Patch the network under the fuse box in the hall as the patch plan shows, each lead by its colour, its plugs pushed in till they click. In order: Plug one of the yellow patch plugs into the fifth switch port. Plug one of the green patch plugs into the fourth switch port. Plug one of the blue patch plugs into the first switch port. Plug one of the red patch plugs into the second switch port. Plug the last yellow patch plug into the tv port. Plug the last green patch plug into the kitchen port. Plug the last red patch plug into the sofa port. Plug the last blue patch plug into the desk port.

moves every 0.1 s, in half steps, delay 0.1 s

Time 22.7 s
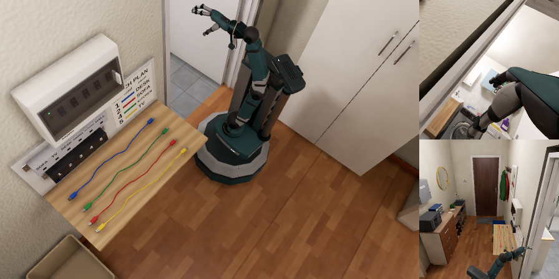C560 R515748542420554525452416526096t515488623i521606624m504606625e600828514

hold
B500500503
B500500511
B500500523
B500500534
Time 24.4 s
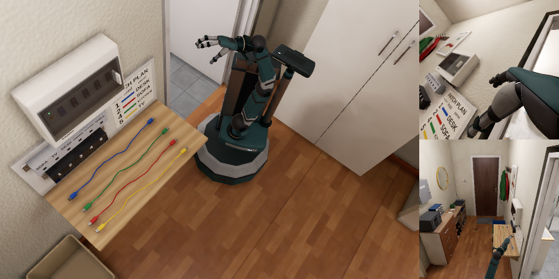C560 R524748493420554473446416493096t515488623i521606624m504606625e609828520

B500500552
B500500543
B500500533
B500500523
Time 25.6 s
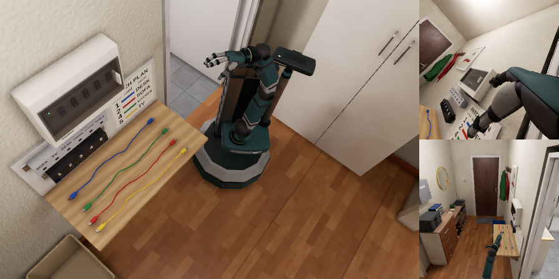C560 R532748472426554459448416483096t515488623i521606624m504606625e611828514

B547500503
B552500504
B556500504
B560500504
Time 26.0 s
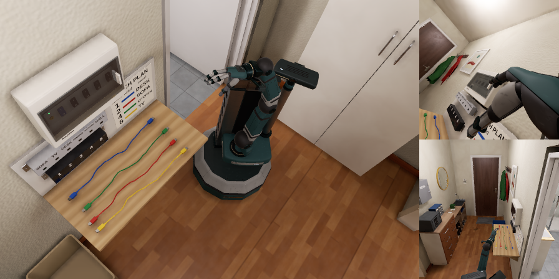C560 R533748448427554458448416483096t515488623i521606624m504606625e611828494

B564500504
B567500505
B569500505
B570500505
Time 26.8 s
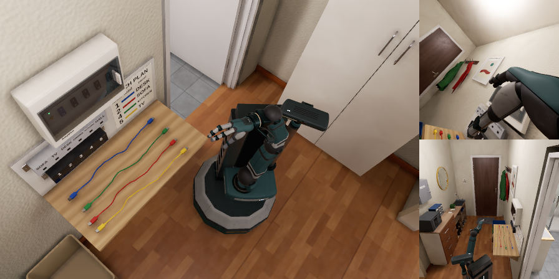C560 R538748386428554456449416481096t515488623i521606624m504606625e615828435

B567500504
B564500505
B561500505
B556500504
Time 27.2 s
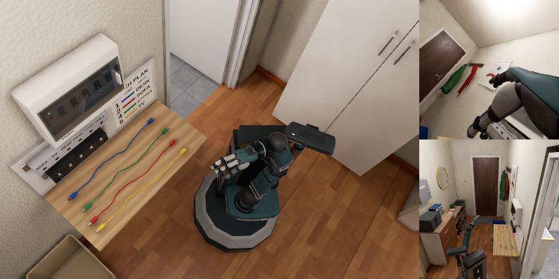C560 R540748360428554456449416481096t515488623i521606624m504606625e617828406

B551500503
B546500503
B540500503
B534500502
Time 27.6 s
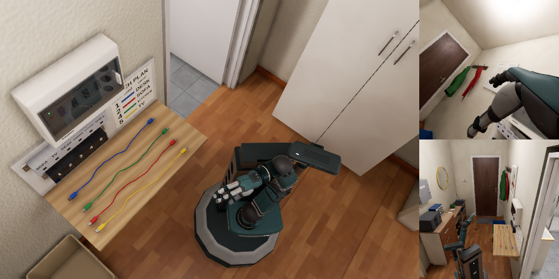C560 R543748333429554455449416480096t515488623i521606624m504606625e619828383

B528500502
B522500502
B514500501
B507500500
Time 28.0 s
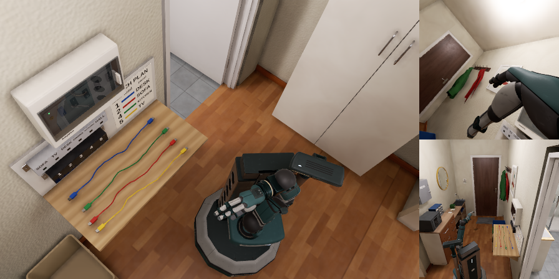C560 R544748322429554454449416480096t515488623i521606624m504606625e620828370

hold
hold
B500500500
R500498500
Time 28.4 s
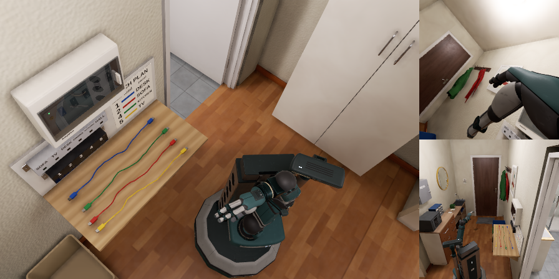C560 R544748321429554454449416480096t515488623i521606624m504606625e620828368

R500494500e500494500
R500488500e502486502
R500480500e502480502
R498474500e500474500
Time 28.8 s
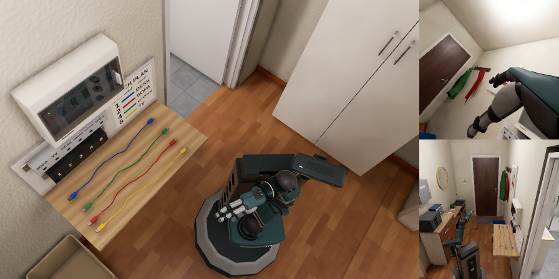C560 R544746321429554454449416480096t515488623i521606624m504606625e620827368

R498468500e502468500
R500462500e502462500
R500456500e498458498
R500452500e489456494
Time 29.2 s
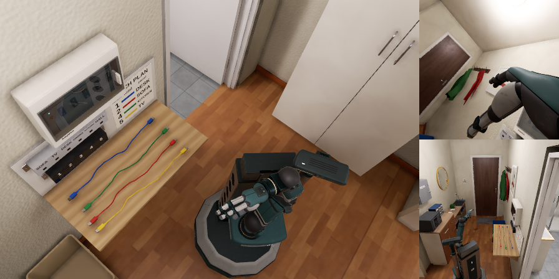C560 R544739321429554454449416480096t515488623i521606624m504606625e620820368

R500450500e482456490
R498456500e493458495
R500458500e500458500
R500460500e502460502
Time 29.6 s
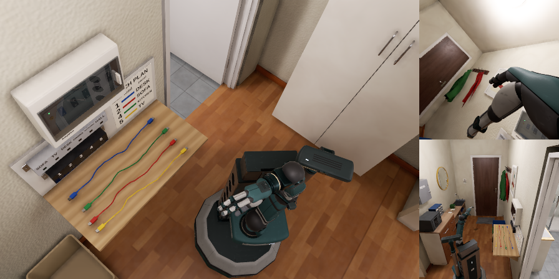C560 R544729321429554454449416480096t515488623i521606624m504606625e617810366

R498460500e500460500
R500460500e500460500
R500458500e498460498
R500460500e502460500
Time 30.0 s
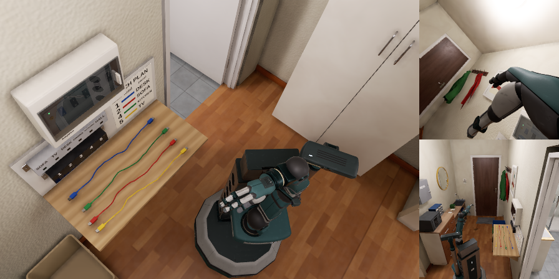C560 R544719321429554454449416480096t515488623i521606624m504606625e617801366

R498460500e500460500
R500460500e500460500
R500462500e504460501
R500458500e500460500
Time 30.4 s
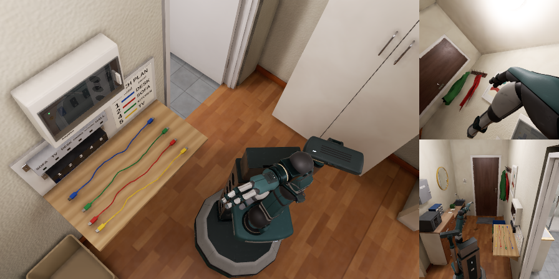C560 R544710321429554454449416480096t515488623i521606624m504606625e617792366

R500458500e500458500
R498462500e504460501
R500462502e504460501
R500460500e502460502
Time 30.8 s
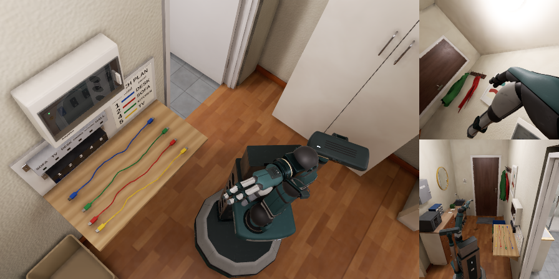C560 R544701321429554454449416480096t515488623i521606624m504606625e617783366

R500458500e498458498
R500458500e498460498
R500460500e500460500
R500462500e502460502
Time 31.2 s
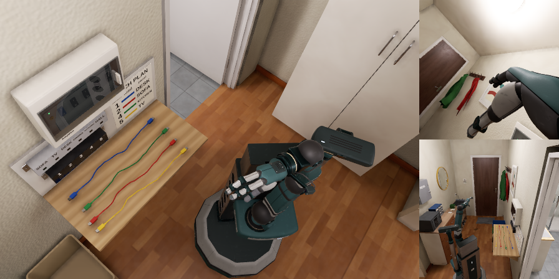C560 R544692321429554454449416480096t515488623i521606624m504606625e617774366

R500458500e498460498
R498460500e500460500
R498462500e504460501
R500460502e502460500
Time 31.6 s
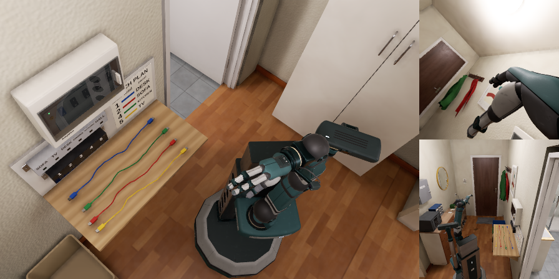C560 R544684321429554454449416480096t515488623i521606624m504606625e617765366

R500460500e502460502
R500460500e502460502
R500460500e502460500
R500460500e500460500
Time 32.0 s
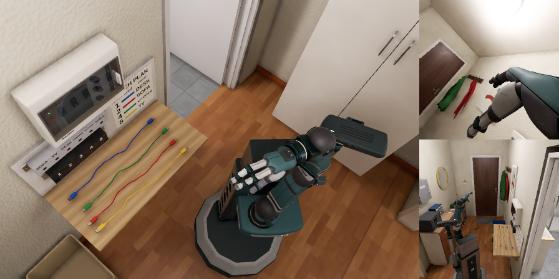C560 R544674321429554454449416480096t515488623i521606624m504606625e617756367

R500458500e498460498
R500460500e500460500
R498462500e502460502
R500458500e500460500
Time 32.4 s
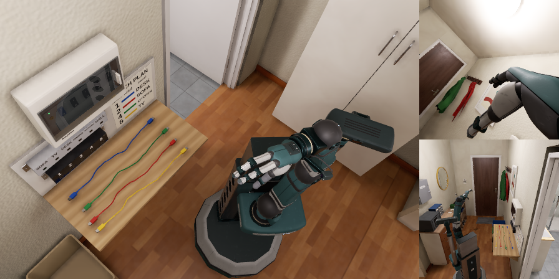C560 R544666321429554454449416480096t515488623i521606624m504606625e617747366

R500458500e500458500
R498460500e500460500
R500460500e500460500
R500462500e504460501
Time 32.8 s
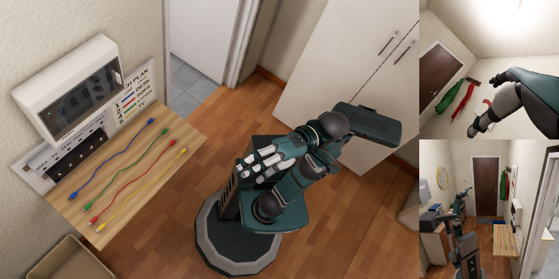C560 R544656321429554454449416480096t515488623i521606624m504606625e617738366

R500466500e513462508
R500474500e520466511
R500480502e511476506
R500486500e502486500
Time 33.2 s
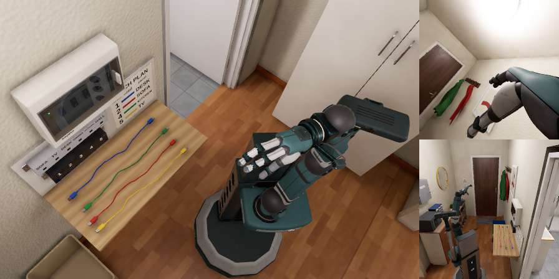C560 R544649321429554454449416480096t515488623i521606624m504606625e620730368

hold
hold
hold
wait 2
R500494500e500494500
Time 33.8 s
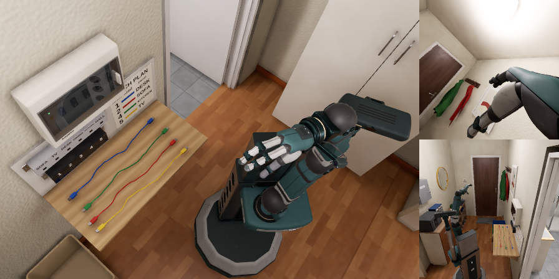C560 R544648321429554454449416480096t515488623i521606624m504606625e620728368

R500484500e500484500
R498472500e500472500
R498460500e495462497
R500448500e484456490
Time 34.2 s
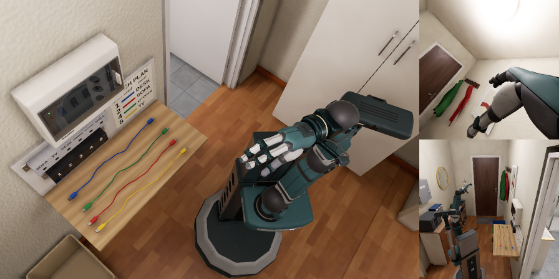C560 R544645321429554454449416480096t515488623i521606624m504606625e620725368

R500446500e480454489
R498456500e493458495
R500460500e500460500
R500460502e502460500
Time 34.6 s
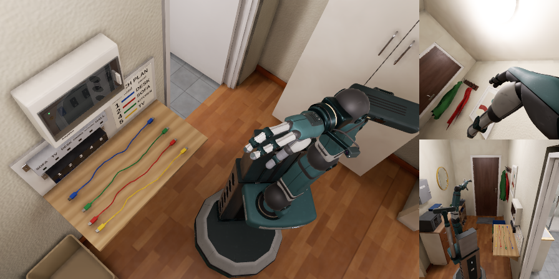C560 R544634321429554454449416480096t515488623i521606624m504606625e617715366

R498460500e502460502
R498462500e505460503
R500460500e502460502
R502458500e498460498
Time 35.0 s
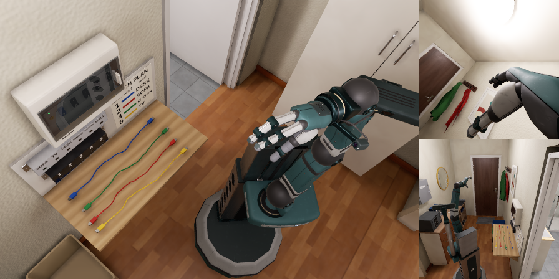C560 R544625321429554454449416480096t515488623i521606624m504606625e617706366

R500460500e498460498
R498462500e502462502
R500468500e515464508
R500480500e522472513
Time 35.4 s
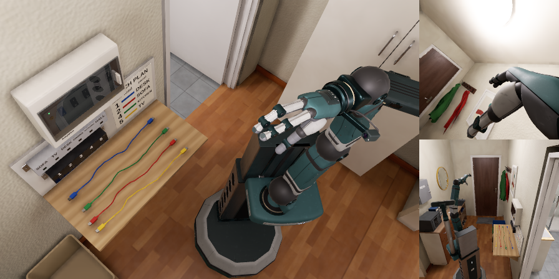C560 R544616321429554454449416480096t515488623i521606624m504606625e617697366

hold
hold
hold
hold
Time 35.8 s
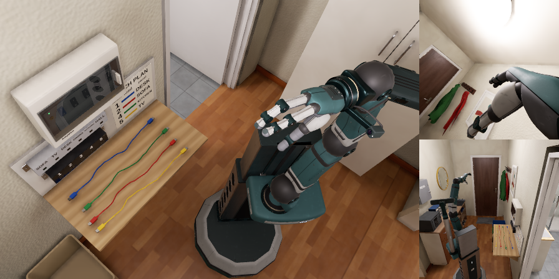C560 R544614321429554454449416480096t515488623i521606624m504606625e620694368

hold
hold
Ri498500500m500487500
Ri496500500m500461491
Ri495500500m501444468
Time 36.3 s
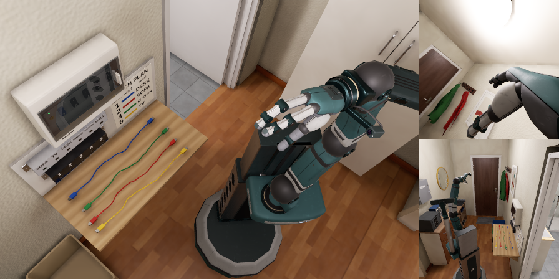C560 R544614321429554454449416480096t515488623i521606624m504603625e620694368

Rm502455454
Ri498500500m502478461
hold
hold
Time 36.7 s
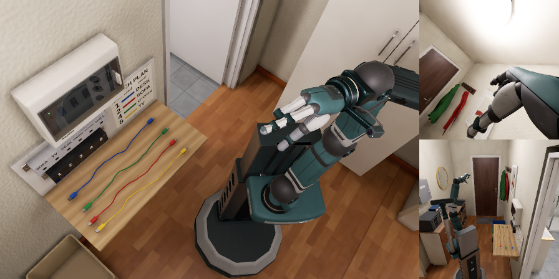C560 R544614321429554454449416480072t515488623i516604624m506544581e620694368

Rm500500498
R485506496500502498500t500509501i500491501
R449522481495504493500t500511501i500489501
R417534469492506489500t500515501i500486501
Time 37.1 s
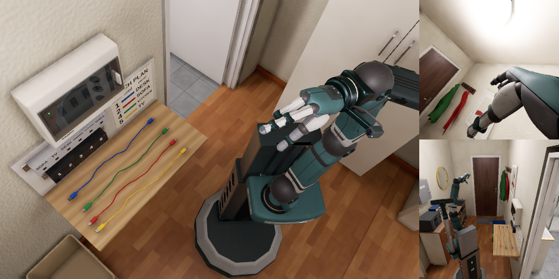C560 R543614320429554455449417480068t515490624i516603625m506544575e620694368

R402540466492506489500t500512500i500487500
R405544469492506489500t500513500i500487500
R409546475492506489500t500513500i500488500
R410548477490506489500t500512500i500488500
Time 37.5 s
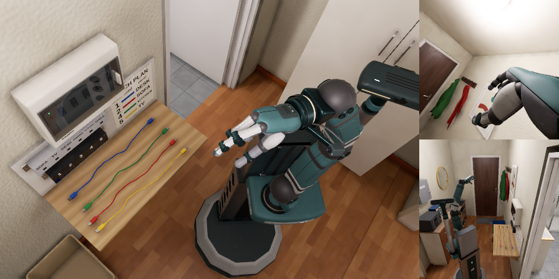C560 R526622314432557454442420486045t515505624i516586625m506544575e615693365

R408554479490506489500t500510500i500495500
R411556483490506489500t500507500i500495500
R413558486490506489500t500502500i500496500
R413562488492508489500t500499500i499500500
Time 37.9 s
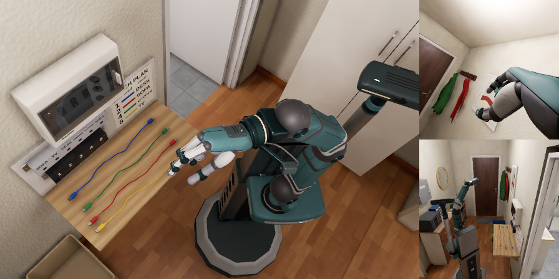C560 R506633309435560453434425495025t515519624i516575625m506544574e609692362

R416564492492508489500t500506499i500494499m500500499
R419568496490508489500t500502500i500499500m500500499
R421570497490508489500t500506499i500493499
R423572499491508491500t500499500i500501500m500500501
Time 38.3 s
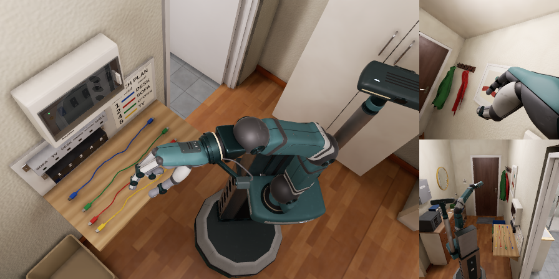C560 R485649307438562452427432504018t515524624i516570625m506544574e603692359

R424576503491508491500m500500501
R428578506490508489500
R433580510490508489500
R433584512490508489500
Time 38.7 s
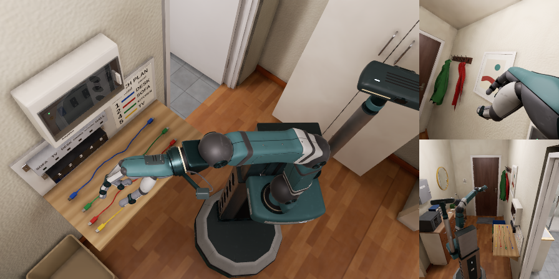C560 R469666307441564451423438513019t515523624i516571625m506543574e596693357

R437586513491508491500
R440586517491508491500
R444588520490508489500
R449590522488510490500
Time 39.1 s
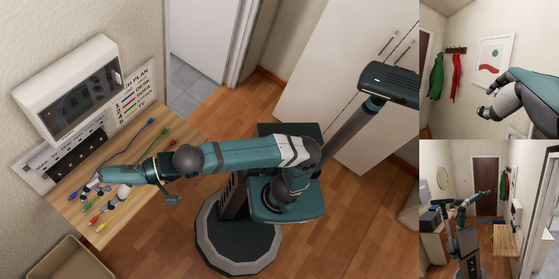C560 R457683309442564449420444522019t515523624i516571625m506543574e590694355

R451592523489510492500
R453592525491510491500
R457594526491510491500
R462596530490510489500
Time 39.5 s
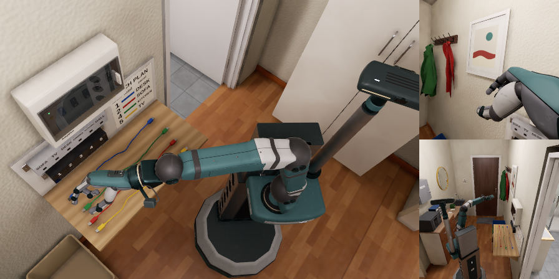C560 R444705314444564448417454533019t515523624i516571625m506543574e583695355

R468596531488510490500
R470598533489510492500
R475598534491510491500
R479600535491510491500
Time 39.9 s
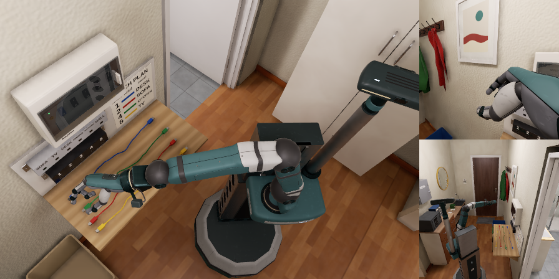C560 R437727320444563446417463542019t515523624i516571625m506543574e576697354

R483598537489512492500
R487598538489512492500
R492598540489512492500
R498600541489512492500
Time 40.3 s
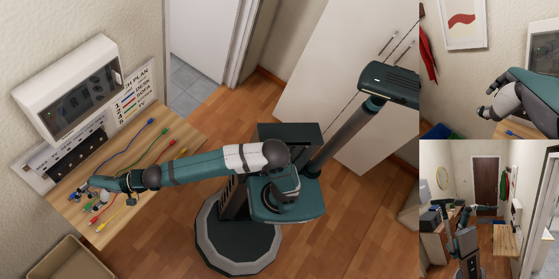C560 R433746327444563446418471550019t515523624i516571625m506543574e570700355

R502600540488512490500
R506598542488512490500
R510596543489512492500
R516598542489512492500
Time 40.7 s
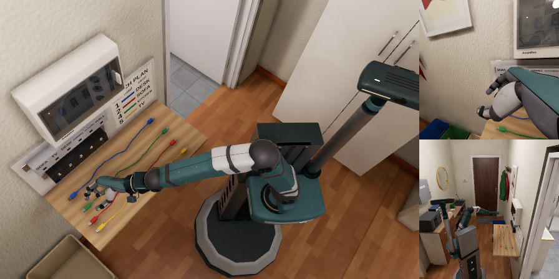C560 R433771336444561445422484561019t515523624i516571625m506543574e563703356

R520598544489512492500
R524594543487514492500
R528594542487514492500
R525580535491512493500
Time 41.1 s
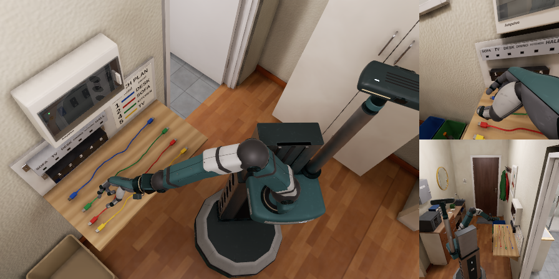C560 R438792345442559444428495569019t515523624i516571625m506543574e556707358

R513542520495506497500
R503510508
hold
hold
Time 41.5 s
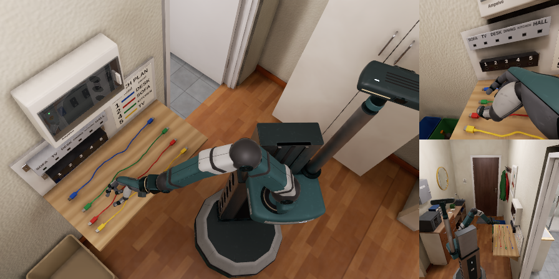C560 R441803350441558445432500573019t515523624i516571625m506543574e553710359

R503514467500494500500
R507532438500490500500
R506554447500490500500
R504572471
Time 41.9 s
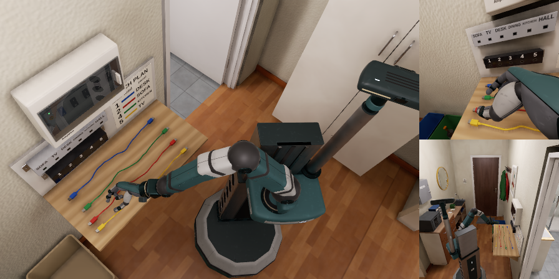C560 R442806343443559442429500570019t515523624i516571625m506543574e551712357

R500576486
R501572494
R502566498
R500554500500500500500
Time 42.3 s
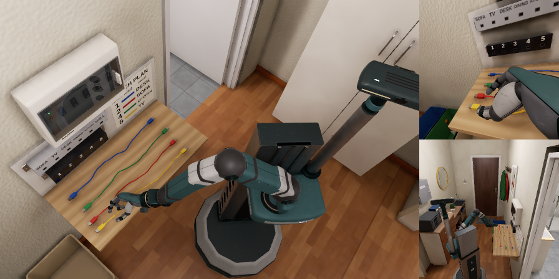C560 R442822339445559441427500568019t515523624i516571625m506543574e542721355

R500532502
hold
hold
hold
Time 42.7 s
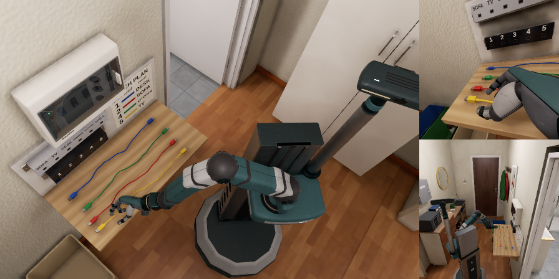C560 R442830339445559441427500568019t515523624i516571625m506543574e537726355

R472510488500498500500i500501500
R446520477t500504500i500497500m500500499
R442524478500496500500t500501500i500499500m499500500
R455522480t500503500i500497500m500500499
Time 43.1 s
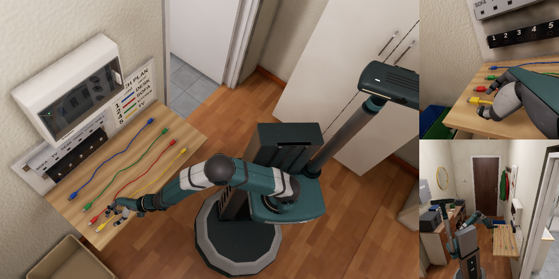C560 R436832337445559440426500568019t515524624i516571625m506543574e535730354

R469524482500498500500t500503500i500497500m500500501
R480526485500498500500
R491516491t500503500i500497500
Rt499503500i499497500
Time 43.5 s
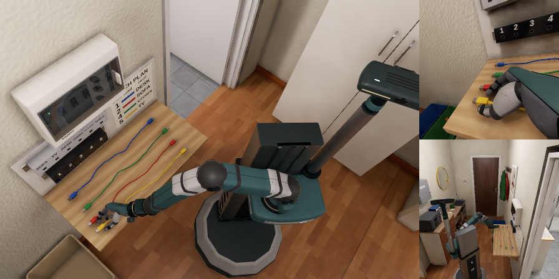C560 R429838332447559439425500566013t515527624i516567625m506543574e530738352

R500500502t499503500i499497500
Rt500503500i500496500
Rt499503500i500496500
Rt499503500i500496500
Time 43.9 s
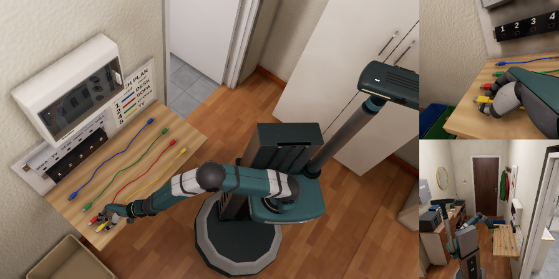C560 R428838332447559439425500566009t516530624i515564625m506543575e530738352

Rt499504500i500496500
Rt499504500i500495500
Rt499501499i500498499m500500499
Rt500506498i501494498m500500498
